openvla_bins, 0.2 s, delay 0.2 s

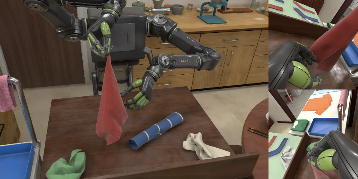R -93 -120 776, 34 91 -26, -94 31 -14, 0, tips 15 44 124, 22 50 126, 4 49 125, -13 47 122, -27 49 110. L -36 36 953, -86 50 12, -24 -60 76, 34, tips 15 -22 124, 21 -71 125, 4 -71 125, -13 -72 122, -28 -74 109. Base. Camera 1496, 1 -84 -54

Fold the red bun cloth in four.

128 128 128 128 128 128 0 128 128 128 128 128 128 128 128 128 128 128 128 128 128 128 121 130 127 128 128 128 92 128 128 128 128 128 128 128 128 128 128 128 128 128 128 128 128 128 128
